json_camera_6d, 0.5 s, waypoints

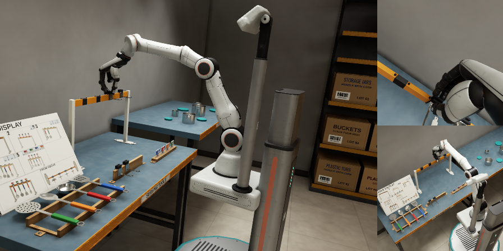R -427 -188 1728, -5 96 27, -93 -14 33, 14, tips 21 48 177, 33 83 178, 9 83 178, -14 60 80, -31 60 72. Base. Camera 595, 10 -97 -23
{"arm": {"position": [-0.427, -0.188, 1.728], "rotation": [-0.352, 0.236, -0.906, -0.934, -0.145, 0.326], "gripper": 0.014, "thumb": [0.021, 0.048, 0.177], "index": [0.033, 0.083, 0.178], "middle": [0.009, 0.083, 0.178], "ring": [-0.014, 0.060, 0.080], "little": [-0.031, 0.060, 0.072]}, "base": [0.000, 0.000, 0.000]}

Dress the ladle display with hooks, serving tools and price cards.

{"arm": {"position": [-0.427, -0.189, 1.727], "rotation": [-0.352, 0.237, -0.905, -0.934, -0.142, 0.326], "gripper": 0.034, "thumb": [0.021, 0.039, 0.177], "index": [0.034, 0.095, 0.178], "middle": [0.009, 0.095, 0.178], "ring": [-0.014, 0.059, 0.085], "little": [-0.031, 0.058, 0.076]}, "base": [0.000, 0.000, 0.000]}
